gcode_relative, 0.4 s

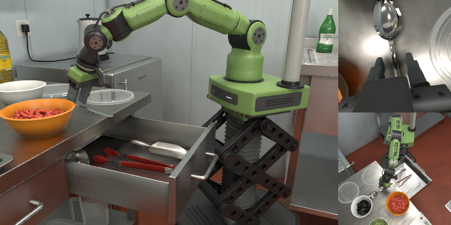R 621 -56 831, 28 -33 -90, -76 -65 0, 44. Camera 700 902 1104, -37 -87 -32, -92 39 0

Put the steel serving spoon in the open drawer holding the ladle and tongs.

G91 G1 X2.3 Y-2.3 Z-6.4 A0.0 B0.0 C0.0 S4.1
